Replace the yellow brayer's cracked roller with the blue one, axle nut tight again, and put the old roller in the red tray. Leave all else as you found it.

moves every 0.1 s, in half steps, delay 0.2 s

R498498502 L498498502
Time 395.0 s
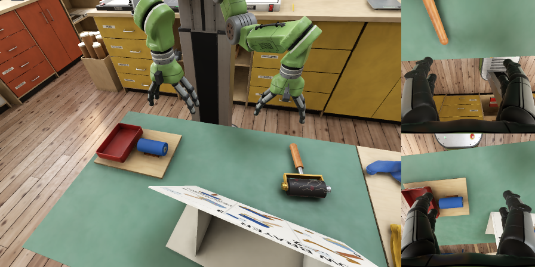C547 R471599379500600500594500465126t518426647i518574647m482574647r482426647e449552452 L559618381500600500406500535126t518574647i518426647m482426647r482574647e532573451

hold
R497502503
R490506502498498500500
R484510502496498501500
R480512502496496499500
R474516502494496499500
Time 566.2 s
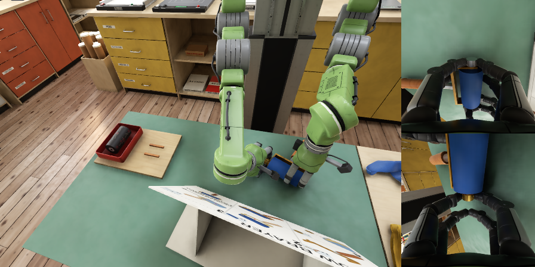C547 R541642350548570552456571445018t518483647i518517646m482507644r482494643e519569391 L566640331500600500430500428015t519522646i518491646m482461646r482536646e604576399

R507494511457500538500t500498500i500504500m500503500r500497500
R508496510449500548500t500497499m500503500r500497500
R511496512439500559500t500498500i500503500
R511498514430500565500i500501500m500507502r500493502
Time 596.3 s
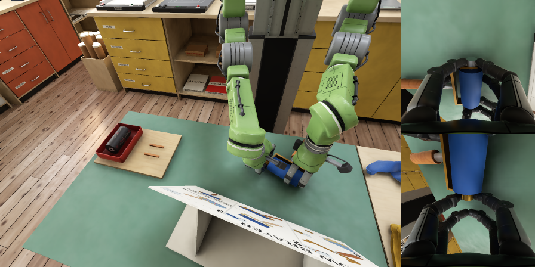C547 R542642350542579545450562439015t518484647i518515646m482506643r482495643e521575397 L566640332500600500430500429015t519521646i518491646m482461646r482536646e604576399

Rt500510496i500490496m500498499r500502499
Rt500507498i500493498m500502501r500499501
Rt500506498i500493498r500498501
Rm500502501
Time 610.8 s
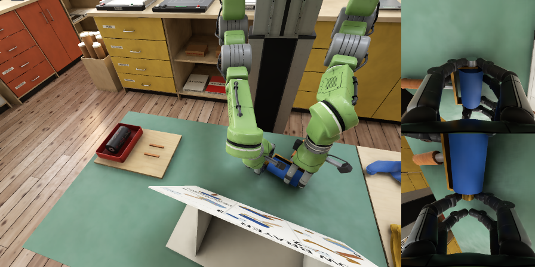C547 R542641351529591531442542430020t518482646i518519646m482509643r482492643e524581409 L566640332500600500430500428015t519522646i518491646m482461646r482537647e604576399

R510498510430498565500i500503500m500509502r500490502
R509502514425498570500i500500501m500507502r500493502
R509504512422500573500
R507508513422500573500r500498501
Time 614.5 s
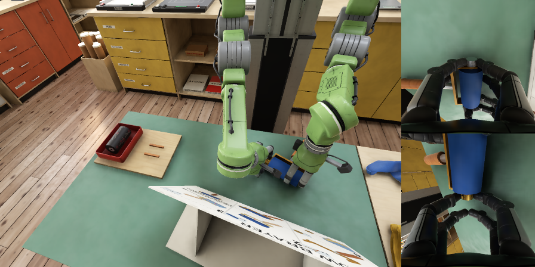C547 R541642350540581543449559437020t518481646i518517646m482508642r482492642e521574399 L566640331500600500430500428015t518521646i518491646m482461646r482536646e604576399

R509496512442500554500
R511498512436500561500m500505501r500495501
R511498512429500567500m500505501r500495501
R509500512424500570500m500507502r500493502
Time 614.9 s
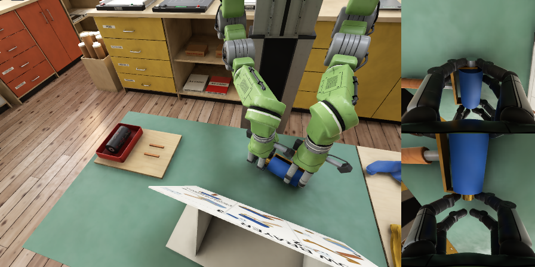C547 R542641351503600504436505424025t518479646i518520646m482511643r482489643e528585425 L566640332500600500430500429015t518522646i518491646m482461646r482536646e604576399

R509504512422498573500i500501500m500507502r500493502
R508506510429498567500 Li499519491m499519497r499479496
R508504506456498541500m500504501r500496501
R505502503483498514500m500503501r500497501
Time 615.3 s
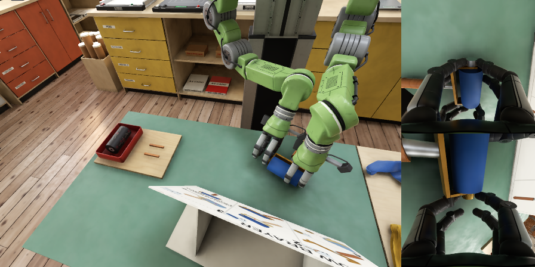C547 R542641352456577453452436440026t518479646i518521646m482518645r482482645e528595445 L566640332500600500430500429015t518522646i518491646m482461646r482536646e604576399

Rm500502501
hold
Rt500503500i500498500m500498500r500502500
Rt500504500i500496500m500496500r500504500
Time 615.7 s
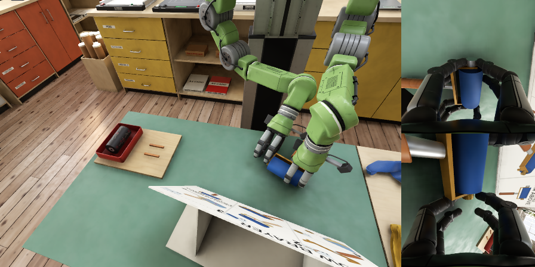C547 R543641352451570447456429445026t518479646i518521646m482521646r482479646e527597447 L566640332500600500430500429015t518522646i518491646m482461646r482536646e604576399

R500500500t500504500
Rt500504500i500496500m500496500r500504500
Rt500502500i500496500m500496500r500504500
R500500502t500499500i500495500
R500500500508500492500t500503499i500496499m500497499r500503499
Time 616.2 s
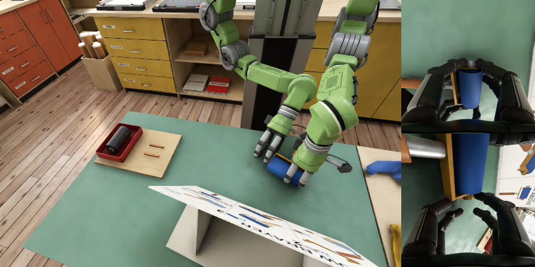C547 R543641352451570448456429445019t518483647i518518646m482517646r482483646e527597447 L566640332500600500430500429015t518522646i518491646m482461646r482536646e604576399

R495498497536502467500t500509497i500489496m500491496r500509496
R492496494565502442500t500514495i500482492m500484493r500516493
R492494490576500430500i500480491m500485493r500515493e512464409
R491494488578498427500t500513495i500479492m500489496r500511496e500458381
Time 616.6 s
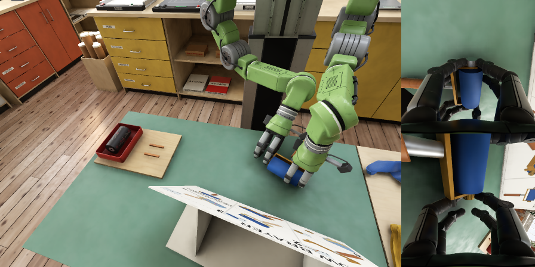C547 R542642352464585462446447435016t518485646i518517646m482510644r482490644e529593441 L566640332500600500430500429015t518522646i518491646m482461646r482536646e604576399

R491498488575498432500i500480492e485446368
R492500490572500435500t500514494m500491496r500509496e471438361 Le498502498
R492500492563502441500i500482493
R492502494551502452500
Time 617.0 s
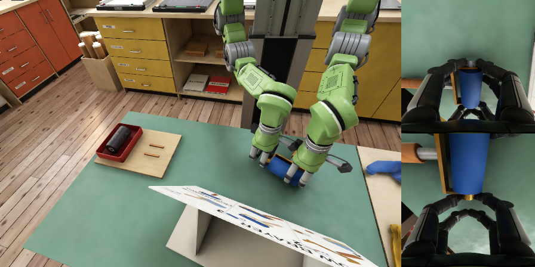C547 R542642351513598515438521424015t518485647i518515646m482506643r482494643e526582414 L566640332500600500430500429015t518522646i518491646m482461646r482536646e604575399

R495502495546500457500t500514494i500484494m500492496r500508496e465462389
R495500497537500465500e469478407 Le500498500
R498498498
R500498500505500497500i500484494m500493497r500507497
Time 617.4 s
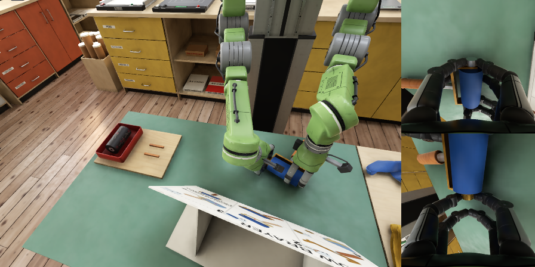C547 R541642351546574549454567442015t518484647i518515646m482506643r482494643e519574392 L566640332500600500430500428015t518522646i518491646m482461646r482536646e604576399

Rt500512495i500486495m500495498r500505498
Rt500510496i500488496m500497499r500503499
Rt500507498i500493498m500502501r500498501
Rt500506498i500494499m500502501r500498501
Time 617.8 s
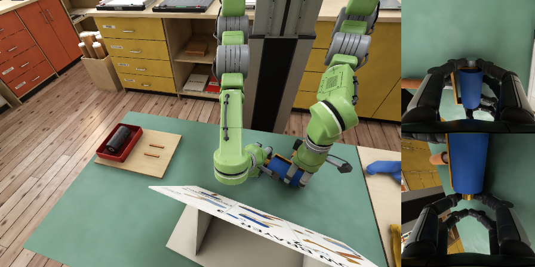C547 R541642350549569553457572446015t518485647i518516646m482506643r482494643e518573390 L566640332500600500430500428015t518522646i518491646m482461646r482536646e604576399

Rr500498501
R500496502i500494498m500501500
Ri500495498m500502500r500498500
hold
Rt500505498 Li499519491m499519497r499479496
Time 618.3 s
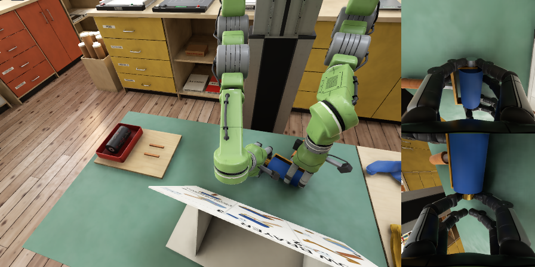C547 R541641350549570553457572445017t518485647i518517647m482509644r482491644e518573390 L566640331500600500430500428015t518522646i518491646m482461646r482536646e604576399

Rt500506498i500493498 Li499519491m499519497r499479496
Ri500492498m500499500r500501500 Li499519491m499519497r499479496
Rt500507497i500492497m500498499r500502499 Li499519491m499519497r499479496
Rt500506498i500493498m500498500r500502500 Li499519491m499519497r499479496
Rt500502499i500497499m500499500r500501500 Li499519491m499519497r499479496
R500498500496502501500t500499500i500501500m500502500r500498500 Li499519491m499519497r499479496
R502496502483500516500t500499500i500502500m500503500r500497500 Li499519491m499519497r499479496
R503494505466500532500t500498500i500502500m500504500r500496500 Li499519491m499519497r499479496
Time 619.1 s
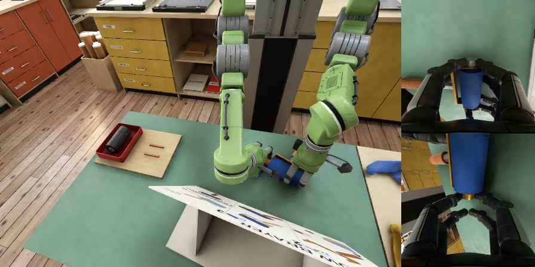C547 R541641350549570552456571445018t518484647i518517647m482508644r482492644e518573391 L566640331500600500430500428015t518522646i518491646m482461646r482536646e604576399

R507494511457500538500t500498500i500503500m500504501r500496501 Li499519491m499519497r499479496
R509494512451500546500t500496500i500505500m500506501r500494501 Li499519491m499519497r499479496
R511496512441500556500i500502500m500507502r500493502e537546619 Li499519490m499519496r499479496
R511498512432500564500m500507502r500493502 Li499519490m499519496r499479496
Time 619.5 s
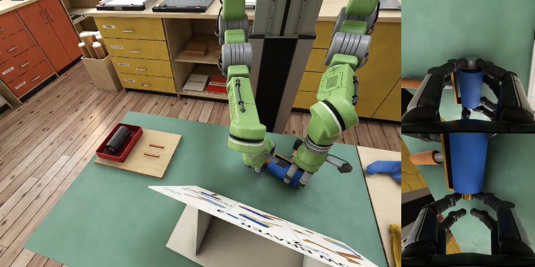C547 R542641351525593527441537429024t518480647i518520647m482513644r482487644e525582411 L566640332500600500430500429015t518522646i518491646m482461646r482536646e604576399

R509500512427498570500t500500499m500505501r500495501 Li499519490m499519496r499479496
R509502514424498572500m500504501r500496501 Li499519491m499518497r499479496
R509504512422500573500 Li499519491m499518497r499479496
R508506510428498563500 Li499519491m499518497r499479496
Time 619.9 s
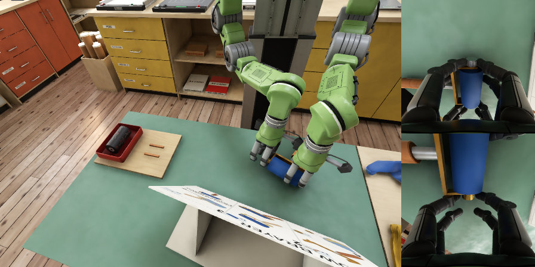C547 R542641352476594475440466428027t518479647i518521647m482520646r482480646e529594438 L566640332500600500430500429014t518522646i518491646m482461646r482536646e604576399

R508504506457498536500 Li499519491m499518497r499479496
R505502503487498513500 Li499519491m499518497r499479496
Li499519491m499518497r499479496
Li499519491m499518497r499479496
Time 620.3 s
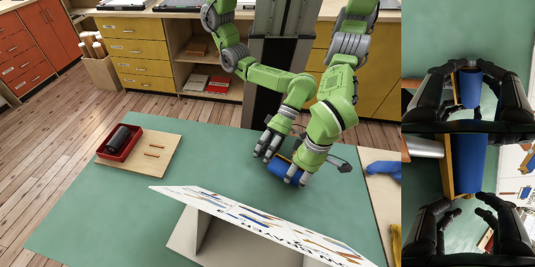C547 R543641352451570448456429445026t518479646i518521647m482521647r482479647e527599447 L566640332500600500430500429014t518522646i518491646m482461646r482536646e604576399

Lt501488496i499519491m499518497r499479496
Li499519491m499518497r499479496
R498502502 Li499519491m499518497r499479496
Li499519491m499518497r499479496
Li499519491m499518497r499479496
Li499519491m499518497r499479496
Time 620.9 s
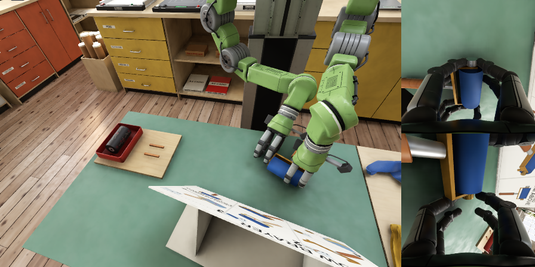C547 R543641352451570448457429445026t518479646i518521647m482521647r482479647e527599447 L566640332500600500430500429015t519522646i518491646m482461646r482536646e604576399

Li499519491m499518497r499479496
Ri500498499m500499500r500501500 Li499519491m499518497r499479496
Rt500504500i500494499m500495500r500505500 Li499519491m499518497r499479496
Ri500494500 Li499519491m499518497r499479496
Rt500504500m500495500r500505500 Li499519491m499518497r499479496
Rt500504500i500501500m500496500r500504500 Li499519491m499518497r499479496
Rt500501500i500497499m500498499r500502499 Li499519491m499518497r499479496
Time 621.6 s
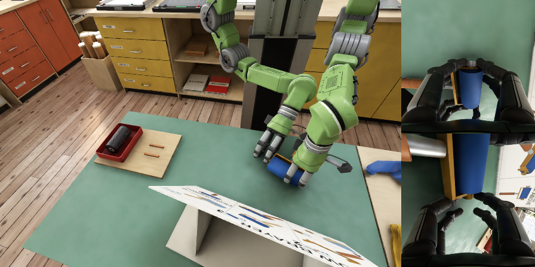C547 R543641352451570448457429445019t518483646i518517647m482516647r482484647e527599447 L566640332500600500430500429015t519522646i518491646m482461646r482536646e604576399

R500500502502500498500t500504498i500490496m500493497r500507497 Li499519491m499518497r499479496
R498498498518502482500t500504498i500488496m500493497r500507497
R495496495544502459500t500505498m500493497r500507497
R494494493560500446500t500506498i500488496m500494498r500506498
R494496493565498440500t500508497i500487495m500495498r500506498
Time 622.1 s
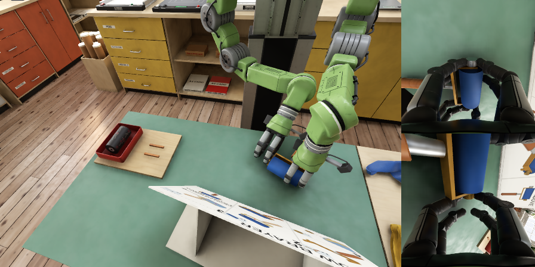C547 R543641352458579455450439439016t518484646i518516646m482510644r482490644e528597444 L566640332500600500430500429015t519522646i518491646m482461646r482536646e604576399

R492498492565500440500t500509497i500484495m500494498r500506498
R492498492565500442500t500510496i500482493m500493497r500507497
R494498493546500457500t500512495i500481492m500491496r500509496
R497498497520500481500t500513495i500480492m500490496r500510496
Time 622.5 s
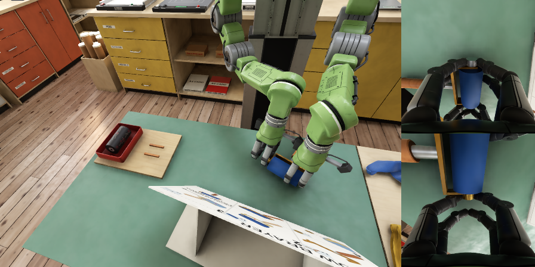C547 R542641351499600498436498423015t518484646i518516646m482506643r482494643e528587424 L566640332500600500430500429015t519522646i518491646m482461646r482536646e604576399

Ri500482493m500491496r500509496
R503496503t500511496i500484494m500493497r500506497
Rt500507498i500490497m500499500r500501500
Rt500505498i500491497m500501500r500499500
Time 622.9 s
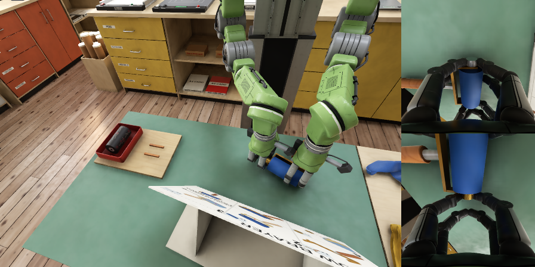C547 R542641351512598514437518424015t518484646i518515646m482506643r482494643e527584419 L566640332500600500430500429015t519522646i518491646m482461646r482536646e604576399

Ri500491497m500499500r500501500 Lt499487495i499520490m499520496r499477495
R500500502t500503499i500496499m500499500r500501500 Lt499478491i499531481m499534491r499464489
R500500502498500500500t500501500i500500499r500501500 Lt500471486i499539472m499544484r499454482
R503502503481500517500t500499500i500501500m500500499r500500499 Lt500471486m499544484
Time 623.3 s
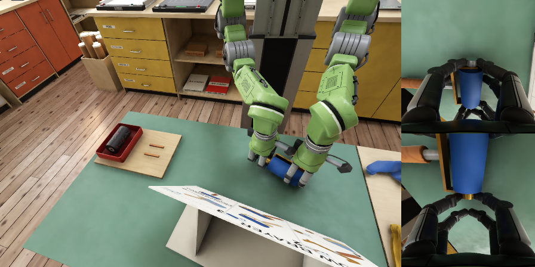C547 R542641351512598513437518424016t518483646i518516647m482507644r482493644e527584419 L566640332500600500430500429014t519522646i518491646m482461646r482536646e604575399

R506502509459500538500t500499500i500502500m500501500r500499500 Lt500471486
R509500512446500551500t500498499i500502500m500502499r500498499 Lm499544484
R508500510442500554500t500496500i500504500m500504500r500496500 Lm499544484
R506502509440500554500t500497500i500504500r500496500
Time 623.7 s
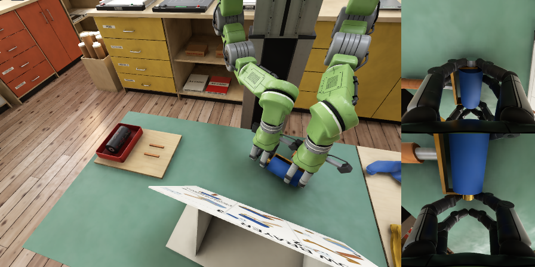C547 R542641351489599489437484424021t518482647i518518647m482508644r482492644e529590432 L566640332500600500430500429013t519521646i518492646m482461646r482535646e604575399

R506504509440498554500t500499500
R505502505457498538500i500501500m500506502r500494502
R503500503481498517500m500508502r500493502
R500500502495500505500m500508502r500492502
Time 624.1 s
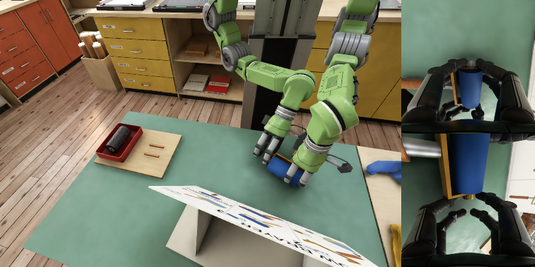C547 R543641352457578454451437440027t518479646i518522647m482512644r482488644e528597445 L566640332500600500430500429013t519521646i518492646m482461646r482535646e604576399

hold
Rt500499500m500504501r500496501
Rt500501500i500499500m500501501r500499501
Rt500506500i500493500m500495501r500505501
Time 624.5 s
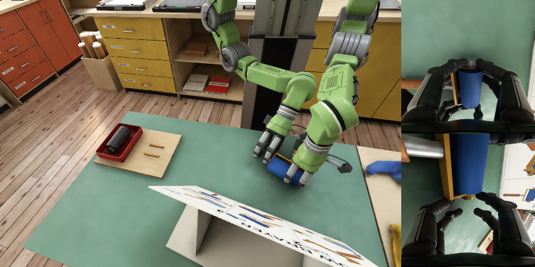C547 R543641352455576452453435441027t518479646i518522647m482520646r482480646e528598446 L566640332500600500430500429013t519521646i518492646m482461646r482535646e604576399

Rt500509500i500491499m500492500r500508500
Rt500509497i500485495m500486495r500514495
Rt500519490i500471485m500472485r500528485
Rt500529482i500458472m500463474r500538474
Rt500529483m500470479r500530479
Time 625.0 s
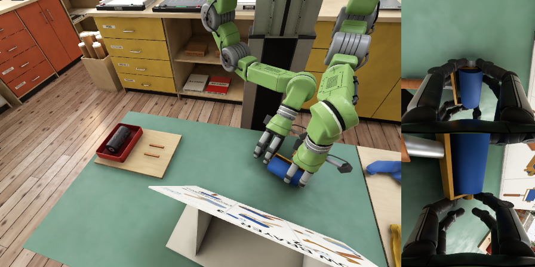C547 R543641352455576452453435441016t518484646i518516646m482510644r482490644e528598446 L566640332500600500430500429013t519521646i518492646m482461646r482535646e604576399

Rt500524488i500465481m500477487r500523487
Rt500517492i500473487m500485493r500515493
Rt500513495i500479492m500491497r500509497
Ri500479491m500490496r500510496
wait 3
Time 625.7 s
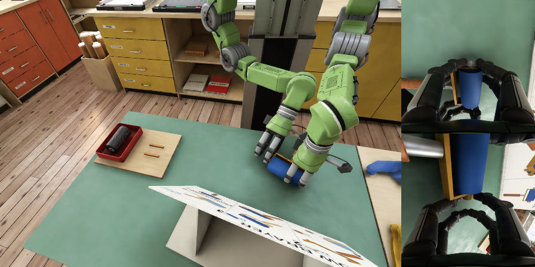C547 R543641352455576452453435441015t518485646i518515646m482506643r482494643e528598446 L566640332500600500430500429013t519521646i518492646m482461646r482535646e604576399

hold
hold
hold
hold
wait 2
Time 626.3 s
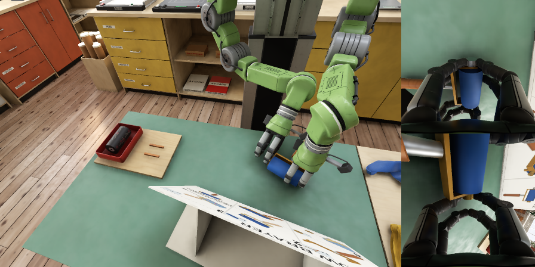C547 R543641352455576452453435441015t518485646i518515646m482506643r482494643e528598446 L566640332500600500430500429013t519521646i518492646m482461646r482535646e604576399

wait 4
R500498500508500492500
R498498498519500483500
R498496498522500479500t500516493i500477489m500487493r500513493
R498496498522500479500i500479490m500488494r500512494
R498498498522500481500t500515494i500480492m500489495r500511495
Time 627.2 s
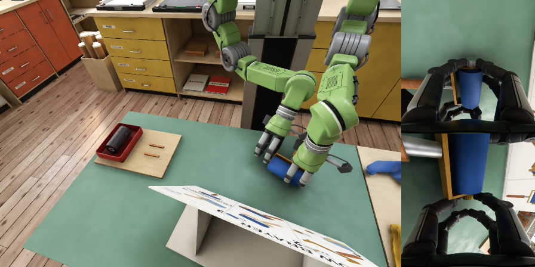C547 R543641352462583459448444436015t518484646i518515646m482506643r482494643e528596443 L566640332500600500430500429013t519521646i518492646m482461646r482535646e604576399

R498498498520500481500
R498498498522500481500
R498496498520500481500i500479491
R498498498512500489500
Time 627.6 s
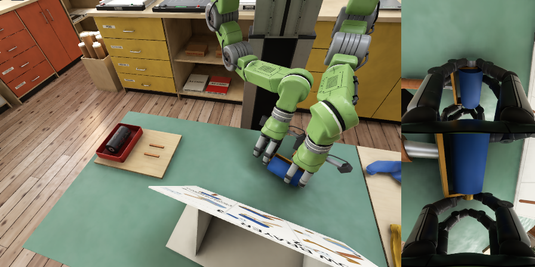C547 R542641352475593473441463428015t518485646i518515646m482506643r482494643e529593438 L566640332500600500430500429013t519521646i518492646m482461646r482535646e604576399

hold
Rt500515493i500480491
R500498502500500500500
hold
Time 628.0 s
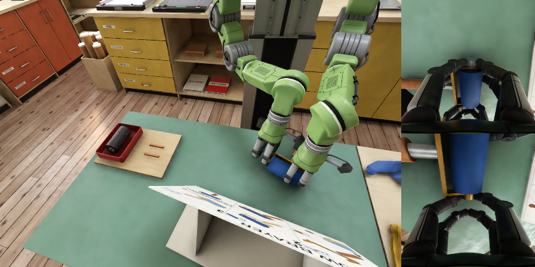C547 R542641351482596480439473426015t518484646i518515646m482506643r482494643e529592436 L566640332500600500430500429013t519521646i518492646m482461646r482535646e604575399

Rt500512495i500485494m500492496r500508496
Rt500504499i500495499m500497499r500503499
Rt500499500i500501500m500501500r500499500
Rt500499500i500501500m500501500r500499500
Rt500498500i500502500m500502500r500498500
Rt500498500i500502500m500502500r500498500
Rt500496500i500504500m500504500r500496500
Rt500497499m500504500r500496500
Rt500499500i500502500m500508502r500492502
Rm500509503r500491503
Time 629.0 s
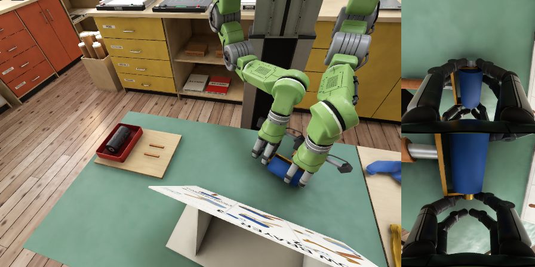C547 R542641351482596480439473426024t518480647i518519646m482510643r482490643e529592436 L566640332500600500430500429013t519521646i518492646m482461646r482535646e604576399

Rr500492502
Rm500505502r500494502
Rt500499500m500503501
R500500502498500500500
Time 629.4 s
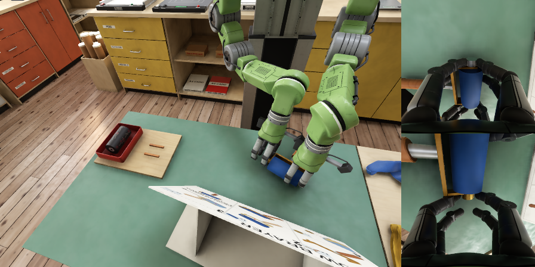C547 R542641351482596480439473426025t518479647i518521646m482518646r482482646e529592436 L566640332500600500430500429013t519521646i518492646m482461646r482535646e604576399

R500500502495500503500
R500500502493500506500i500501500m500501500
R500498502495500505500
R502498502497500503500
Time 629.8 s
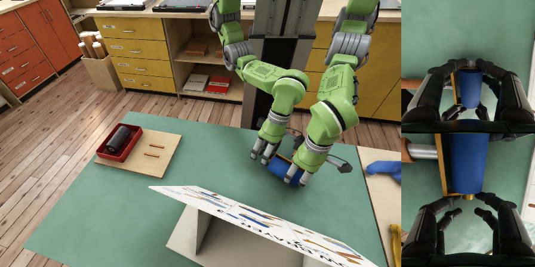C547 R542641351480595478439470427026t518478647i518521646m482520647r482479647e529593437 L566640332500600500430500429013t519521646i518492646m482461646r482535646e604576399

hold
hold
hold
Rt500506500i500495500m500494500r500505500
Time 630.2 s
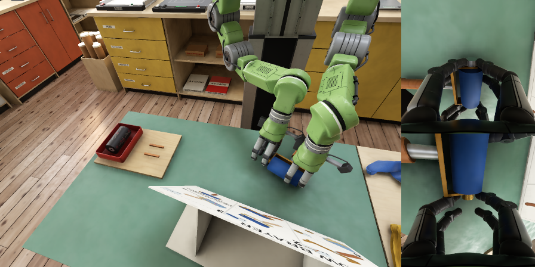C547 R542641351478595476440468427027t518478647i518522646m482521647r482479647e529593438 L566640332500600500430500429013t519521646i518492646m482461646r482535646e604576399

Rt500511500i500489500m500490500
Rt500505500m500495500r500506500
Rt500501500i500495500m500495500r500506500
Ri500500499m500496500r500506500
Rt500510497i500489496m500491497r500508497
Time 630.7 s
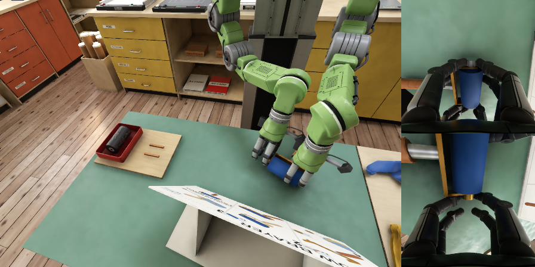C547 R542641351478595476440468427017t518483648i518516648m482514647r482485647e529593438 L566640332500600500430500429013t519521646i518492646m482461646r482535646e604576399

Rt500522490i500472486m500475487r500523487
Rt500531483i500459475m500465476r500534476
Rm500471479r500529480
Rt500528485i500461476m500473482r500526483
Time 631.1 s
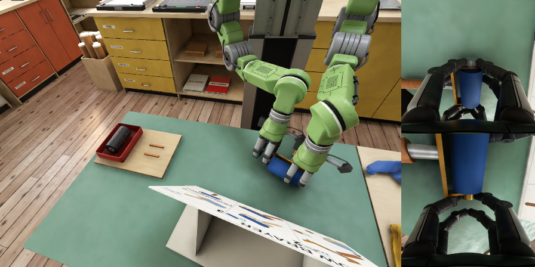C547 R542641351478595476440468427014t519486647i518515647m482504643r482494643e529593438 L566640332500600500430500429013t519521646i518492646m482461646r482535646e604576399

Ri500462477m500474483r500526484
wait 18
R498496500508500492500
R498496498519500483500
R497498497522500481500
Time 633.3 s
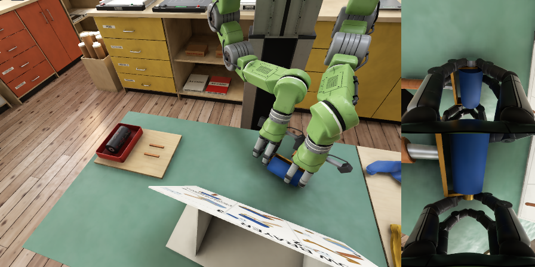C547 R542641351480596479439471426014t519485647i518515647m482504643r482494643e529592437 L566640332500600500430500429013t519521646i518492646m482461646r482535646e604576399

R498496498522500481500
R498496498522500479500
R497498497522500479500
R497498497520500481500
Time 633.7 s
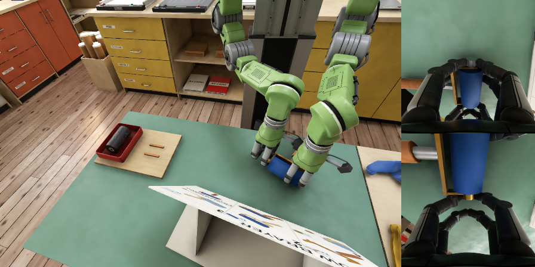C547 R542641351495600495436493423014t519486647i518515647m482504643r482494643e529588429 L566640332500600500430500429013t519521646i518492646m482461646r482535646e604576399

R498498498520500481500
hold
R500496500505502495500
R500496502
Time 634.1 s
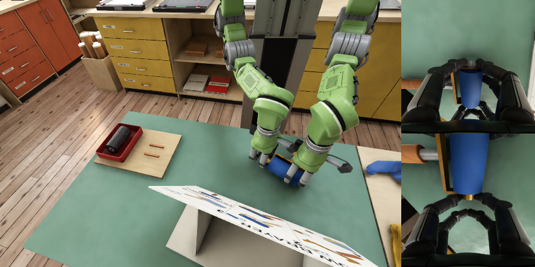C547 R542641351507599508437511423014t519486647i518515647m482504643r482494643e528585423 L566640332500600500430500429013t519521646i518492646m482461646r482535646e604575399

R500498502500500500500
Rt500527486m500475484
R498496500506500492500
R498498498515500484500
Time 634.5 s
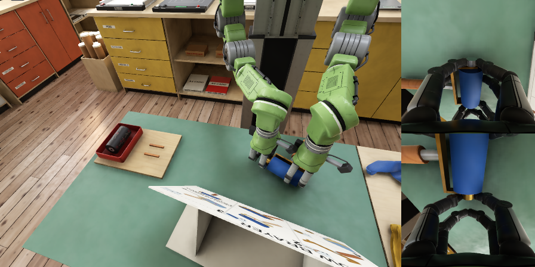C547 R542641351508599509436512424014t519486647i518515647m482504643r482494643e528585422 L566640332500600500430500429013t519521646i518492646m482461646r482535646e604576399

R497498497518500482500
R498498498519500483500 Lt500472487i499538473m499544483r499455481
R498498500512500489500
hold
